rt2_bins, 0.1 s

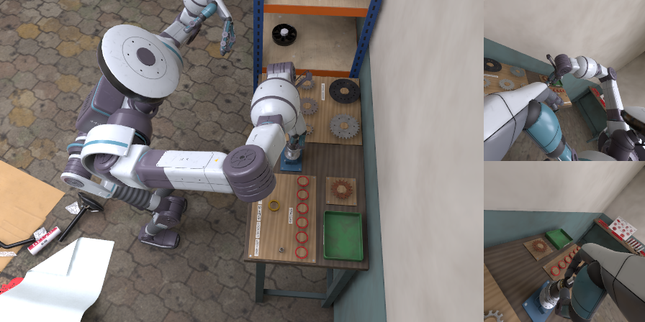R 635 33 946, 0 1 -100, 40 -92 -1, 12, tips 25 36 133, 26 81 136, 9 56 79. L 296 269 1151, -40 -86 -31, -92 35 20, 119, tips 21 14 152, 30 -130 154, 6 -130 154. Base. Camera 604 -827 2341, -9 47 -88, 99 14 -2

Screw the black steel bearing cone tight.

0 129 128 128 128 127 165 219 128 128 128 128 129 128 128 128 128 128 128 128 128 128 128 0 128 128 128 128 128 128 128 128 128 128 128 128
